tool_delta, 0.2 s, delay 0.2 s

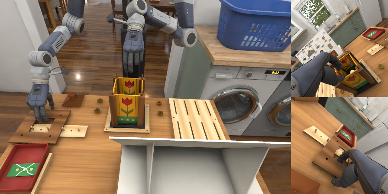R -400 576 508, 0 100 -1, 0 -1 -100, 57, tips 15 10 125, 23 82 125, 6 83 125, -10 40 66, -21 39 60. L -45 366 582, 0 98 -19, 4 19 98, 15, tips 15 -32 125, 24 -62 126, 6 -62 125, -10 -41 66, -21 -39 60. Base. Camera 577, 4 67 74, 100 -6 0

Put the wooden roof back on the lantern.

R500500500500500500488t500506500i500493500m500492500r500500500l500500500 L481497493495503530499i500500500m500500500r500500500l500500500 B500500500
